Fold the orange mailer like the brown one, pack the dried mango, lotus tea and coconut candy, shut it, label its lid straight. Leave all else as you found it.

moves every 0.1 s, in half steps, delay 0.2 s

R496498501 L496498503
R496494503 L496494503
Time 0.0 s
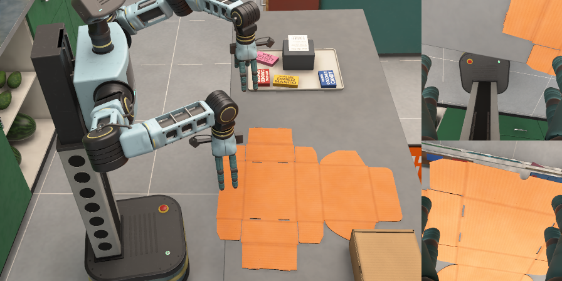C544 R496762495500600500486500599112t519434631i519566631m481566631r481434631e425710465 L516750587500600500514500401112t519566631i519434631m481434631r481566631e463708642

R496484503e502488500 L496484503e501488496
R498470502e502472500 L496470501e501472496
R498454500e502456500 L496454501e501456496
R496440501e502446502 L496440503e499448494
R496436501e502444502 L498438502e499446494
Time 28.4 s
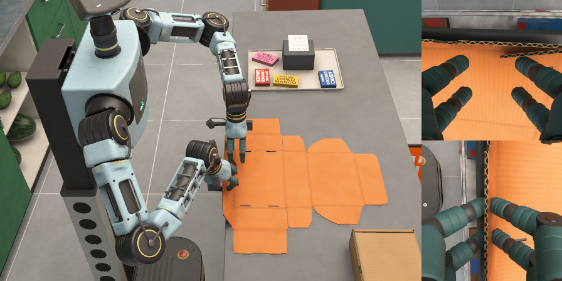C544 R497790505528591532596472496000t519491628i519504627m481505627r481492628e445746420 L505786532500599487506513599043t518530631i519471631m481471631r481530631e489722614

L528442499t501499500
L512472500
Lt501500500
hold
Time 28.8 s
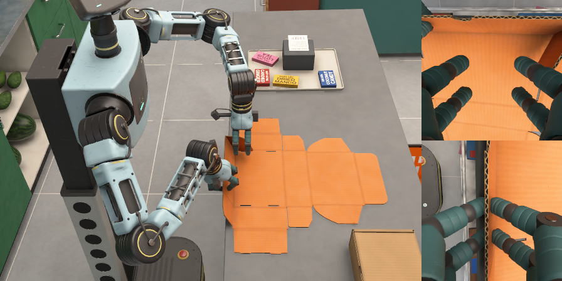C544 R497790505528591532596472496000t519492628i519504627m481505627r481492628e445746420 L510776532499599486506514599042t518529631i519471631m481471631r481530631e491719613

hold
hold
hold
R496498501
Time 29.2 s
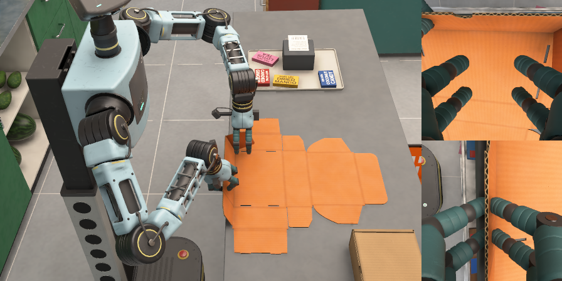C544 R497790505528591532596472496000t519492628i519504627m481505627r481492628e445746420 L510775532499599486506514599042t519529631i519471631m481471631r481530631e491718613

L496500503
Rt500518490r500532476
hold
hold
L530496529476500503500t500504500i500496500m500496500r500503500
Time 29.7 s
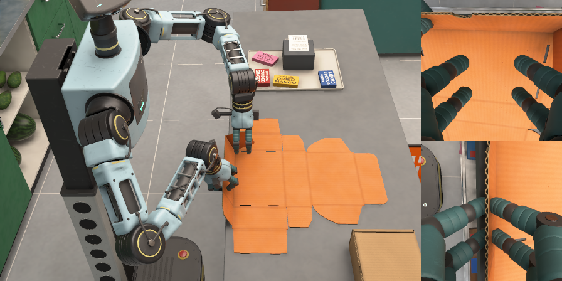C544 R497789505528591532596472496000t519492628i519504627m481505627r481492628e445746420 L510776532499599486506514599042t519529631i519471631m481471631r481530631e491718613

L562494557452500505500
L590490585434500505500i500497500r500503500
L600492595427498502500
R498498500504500499500 L604496598431498501500
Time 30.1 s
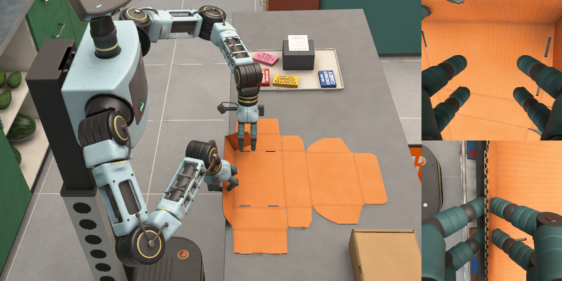C544 R497789505528590532596472496000t519491628i519504627m481505627r481492628e445746420 L516775536497596471506529596048t519532631i519468631m481468631r481532631e487719619

R497496496506500499500 L606504594441496499500
R498496492508500498500 L605520590459498500500
R498494492508500498500 L602536584477498498500
R498496492510500500500 L597550581
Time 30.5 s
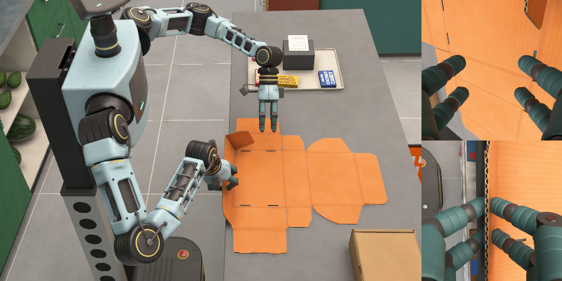C544 R497789505528590534596472496000t519491628i519504627m481505627r481492628e444745419 L533774551496578438504562578049t519533631i519467631m481467631r481533631e476722632

R497496494510500500500 L592560574
R497496496 L571580553
L550594525
L521578484e532520435
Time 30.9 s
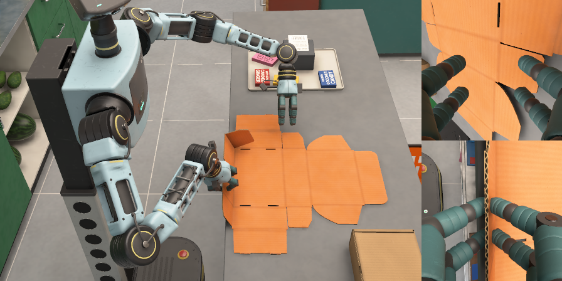C544 R496788504528588538596472494000t518491628i519504627m481505627r481493628e443743417 L550783565496573432504568573049t519533631i519467631m481467631r481533631e479727626

L504540448
L497490431
L493454430
R496502503498500500500 L493436432
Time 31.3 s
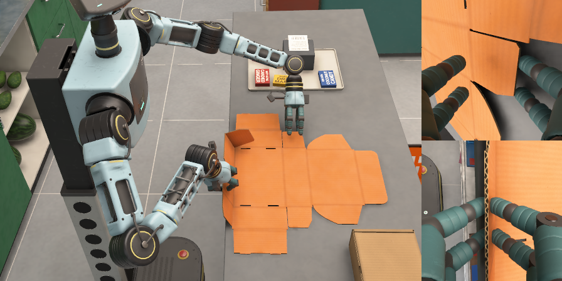C544 R497788504528588539596472494000t518491628i519504627m481505627r481492628e442743417 L555794563496574432504568574049t519533631i519467631m481467631r481533631e485730615

R497504507494500499500 L492438426
R500506508490498500500 L492458418
R500504508488498500500 L493480410t499499501
L493506410
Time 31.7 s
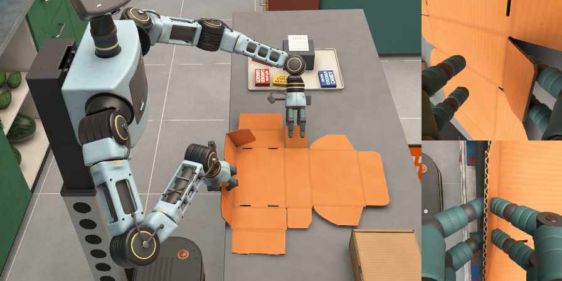C544 R496788504528588537596472494000t518491628i519504627m481505627r481492628e443743417 L554786553497574433504567574050t519534631i519467631m481467631r481533631e486728616

L494528414
Ri500473481r500533475 L494552426t500497500e515518440
L493564440
R498500502 L495552464
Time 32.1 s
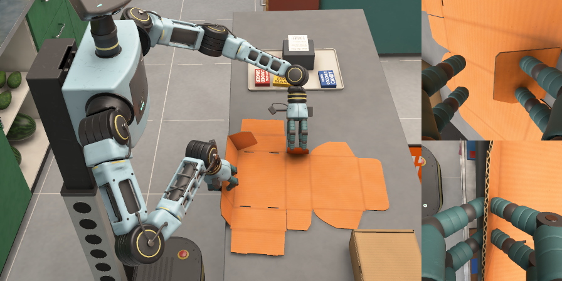C544 R497789505528590533596472496000t519492628i519504627m481504627r481492628e445745420 L553786537496574433504567574051t518534632i519467631m481467631r481533631e488729609

L495524487
L498478521
L499444549t500502500
L503426581t500502500
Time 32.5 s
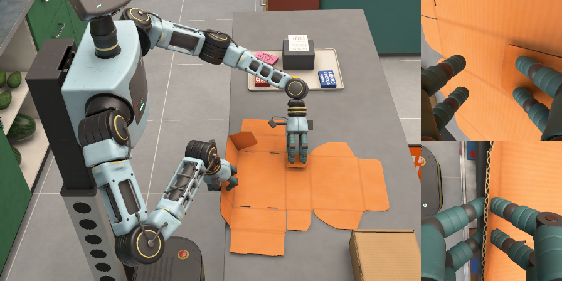C544 R496789505528590532596472496000t519492628i519505628m481504627r481492628e445746420 L553793531496574433504567574047t518530631i519467631m481467631r481531631e490731602

L501430602t500502499
L490452616t500501500
L474470621e466482578
L456484621e452482587
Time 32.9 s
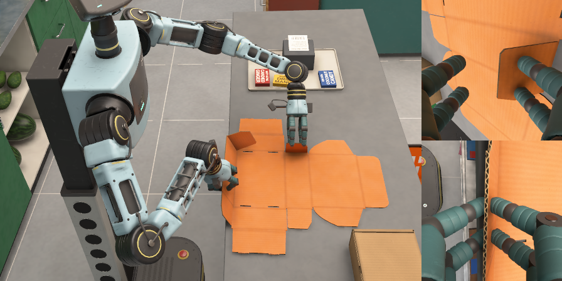C544 R497789505528590533596472496000t519492628i519504627m481504627r481492628e445746420 L554783543497574433504567574049t518533631i519467631m481467631r481533631e488728612

L441490615
R498498498502500500500 L430494613
R497496496506500499500 L426498610
R497496494508500498500 L425502608
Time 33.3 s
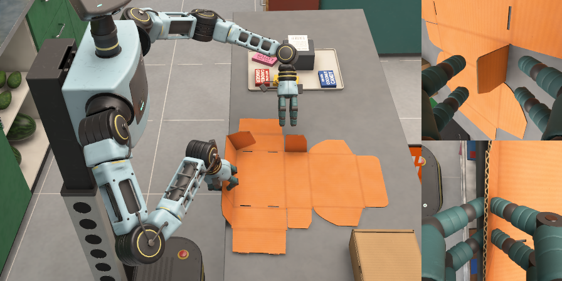C544 R497789505528590533596472496000t519492628i519504627m481504627r481492628e445746420 L547780563497574433504567574049t518533631i519467631m481467631r481533631e480725626

R497496493510500500500 L425508606
R498496492510500500500 L424518604
R499496494510500500500 L427532598
R499496496 L443562566
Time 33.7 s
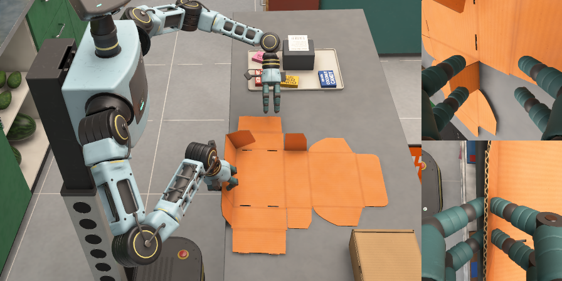C544 R496789504528589536596472495000t518491628i519504627m481504627r481492628e443744418 L535780581497574433504567574049t518533631i519467631m481467631r481533631e467722640

L462584534
Rr500533474 L481574508e504520491
hold
R498500498502500500500
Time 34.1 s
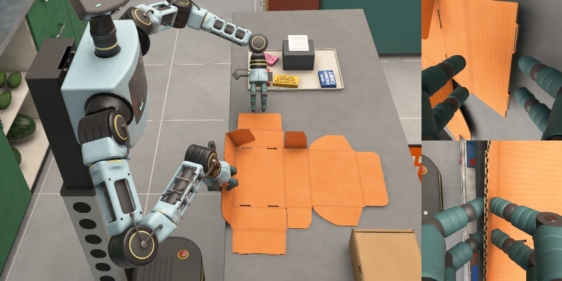C544 R496788504528588539596472494000t518491628i519504627m481504627r481492628e442743416 L526791592496574433504567574049t518533631i519467631m481467631r481533631e459721645

hold
L496498499
hold
L496500491
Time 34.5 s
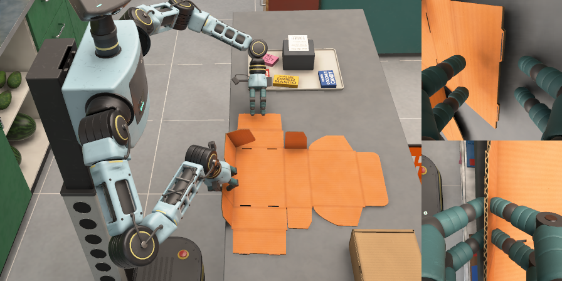C544 R497788504528588539596472494000t518491628i519504627m481505627r481492628e442743416 L526794592496574433504567574049t518533631i519467631m481467631r481533631e459723644

R498498498502498502500 L497500474
R498498498503498504500 L496500458
L496498450
R500500500 L494480448
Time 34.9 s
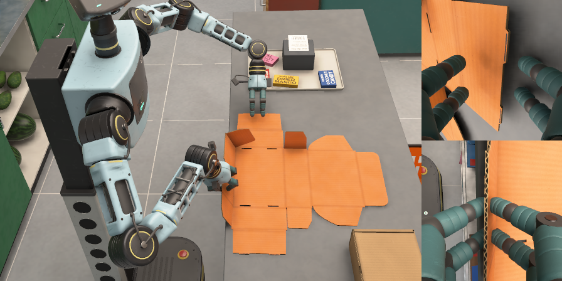C544 R496788504528588539596472494000t518491628i519504627m481505627r481492628e442743416 L526794590496574433504567574049t518533631i519467631m481467631r481533631e459723644

L494448448
R498502500500500498500 L494420448
R498502502495500497500 L495404444
R497504505491500498500 L496406436
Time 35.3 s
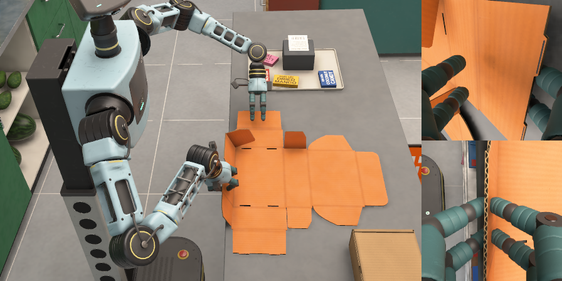C544 R497788504527588540596473495000t518491628i519504627m481505627r481492628e442743416 L525790581496574433504567574049t518533631i519467631m481467631r481533631e460723643

R500506508487500498500 L496412425
L494424416
R499502504494500499500 L492436406e533494483
L492448398
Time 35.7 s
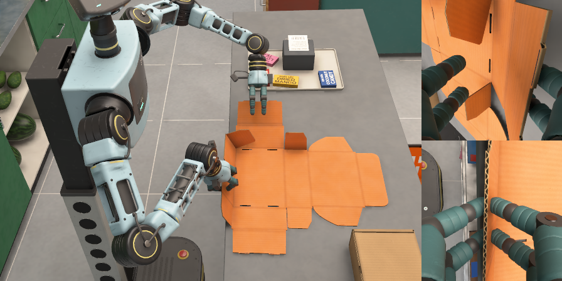C544 R497789505528590535596472496000t518491628i519504627m481504627r481492628e444744418 L525775571497575434504567575050t518534631i519467631m481467631r481534631e461719644

L491460390t501499500
L491474388
L492488385
L492484398504500499500
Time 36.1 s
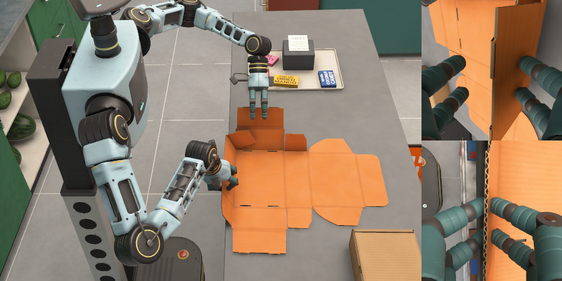C544 R496789505528590533596472496000t518491628i519504627m481504627r481492628e445746420 L524767554496575433504567574050t519534631i519467631m481467631r481534631e467719641

L494466418514500499500
L494448436522500498500t500498499
L494438446528500497500t499498499
L483454465523486502500e539468468
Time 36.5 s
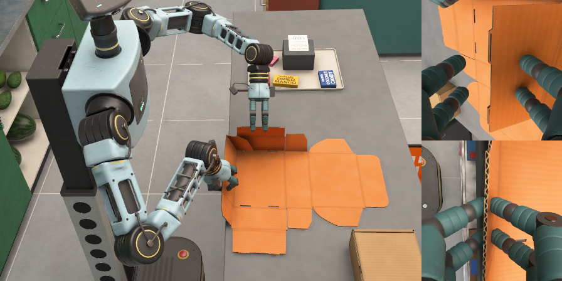C544 R497789505528590533596472496000t518491628i519504627m481504627r481492628e444746420 L523763538496577437504563577051t519534631i519467631m481467631r481534631e476721633

L468486490514462511500t499498500e505478503
L450516514504438520500
L440534528498426523500
L435538531496422523500t500490500i500511500m500511500r500489500
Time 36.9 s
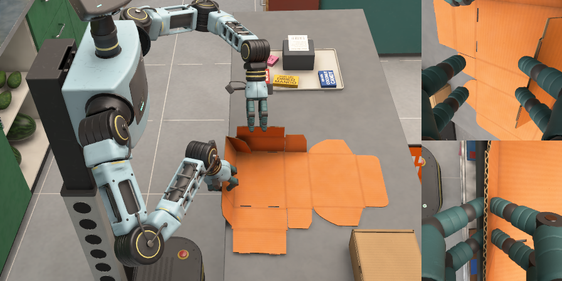C544 R497789505528590533596472496000t518491628i519504627m481505627r481492628e444745420 L520757533500585447493553584049t518532630i519467631m481467631r481533631e482717628

L435540531496420523500t500494499i500511498m500510498r500489498
L436540529499422529500t500497500i500504500m500503500r500496500
R500500500500500500500 L438538528501426536500t500497500i500504500m500504500r500495500
L440538528505430546500t500493499i500511498m500511498r500488498
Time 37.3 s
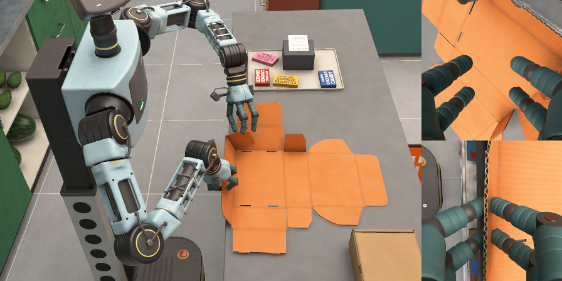C544 R496789505528590533596472496000t518491628i519504627m481505627r481492628e445745420 L510764538513585449451551571034t518525630i519475630m481475630r481525630e474717636

Rt500518490r500534473 L442540527510434553500t500482494i500527489m500528490r500472489
L442540527516432554500t500497500i500505499m500505499r500495499
L440540526522428551500t500505503i500492503m500493503r500508503
L449532522522438539500t500509504e512508488
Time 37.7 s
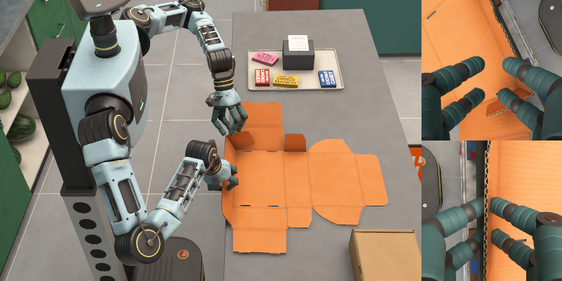C544 R497789505528590533596472496000t518491628i519504627m481505627r481492628e445746420 L501771543510589456416531545007t518514627i519491626m481490626r481509626e470719639

L468520514515460524500i500491503r500509503
hold
hold
hold
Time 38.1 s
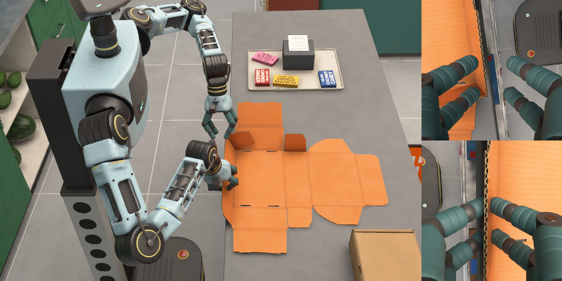C544 R497789505528590533596472496000t518491628i519504627m481505627r481492628e445746420 L493776546503595468402509518027t518522631i519479631m481479631r481521631e471721637

hold
L502516491498498490500t500497499i500503499m500504499r500496499
L509534484496496478500t500488496i500517494m500517494r500483494
L512550479492492471500t500497499i500504499m500505499r500495499
L514554477492492467500t500489496i500517494m500517493r500483493
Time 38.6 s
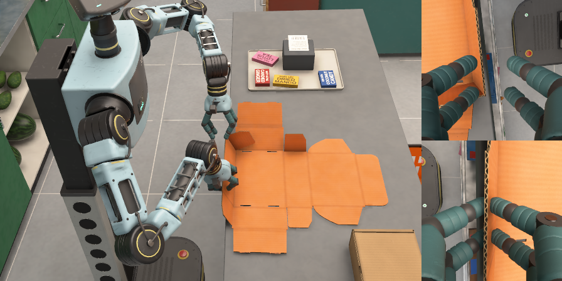C544 R497789505528590533596472496000t518491628i519504627m481505627r481492628e445746420 L493776547503595469402508517027t518522631i519478631m481479631r481521631e471721637

L514554477492492467500t500504502i500495503m500495503r500505503
L514552477492492469500t500496500i500506499m500506499r500494499
R498498500500500500500 L509538484493494477500t500490496i500514493m500515493r500485493
Lt500478489i500530481m500531481r500469481
